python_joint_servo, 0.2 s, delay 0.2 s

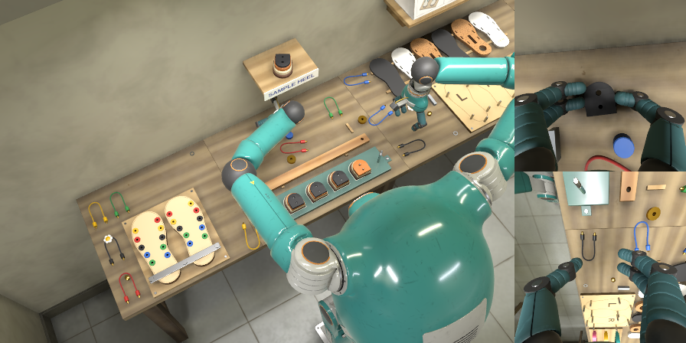R joints 75 91 -48 129 98 -90 57, 375 -297 144, 0 -2 -100, 100 2 0, 51, tips 0 -35 145, 12 33 147, -12 33 147. L joints 96 30 -83 74 -125 68 -22, 646 35 5, 49 6 -87, -8 -99 -11, 37, tips 0 27 129, 12 -26 130, -12 -28 130. Torso joints 436. Base. Camera -216 453 1475, 44 -17 -88, -46 -88 -6
right.servo_j([1.317, 1.590, -0.837, 2.254, 1.709, -1.578, 0.996])
right.gripper.move(0.051)
right.move_thumb(0.000, -0.035, 0.145)
right.move_index(0.012, 0.033, 0.147)
right.move_middle(-0.012, 0.033, 0.147)
left.servo_j([1.679, 0.532, -1.455, 1.291, -2.188, 1.194, -0.391])
left.gripper.move(0.037)
left.move_thumb(0.000, 0.027, 0.129)
left.move_index(0.012, -0.026, 0.130)
left.move_middle(-0.012, -0.028, 0.130)
torso.move(0.436)
base.move(0.000, 0.000, 0.000)

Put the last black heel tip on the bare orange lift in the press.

right.move_thumb(0.000, -0.035, 0.146)
right.move_index(0.012, 0.034, 0.147)
left.servo_j([1.694, 0.540, -1.447, 1.302, -2.175, 1.208, -0.395])
left.gripper.move(0.035)
left.move_thumb(0.000, 0.026, 0.129)
left.move_middle(-0.012, -0.025, 0.130)
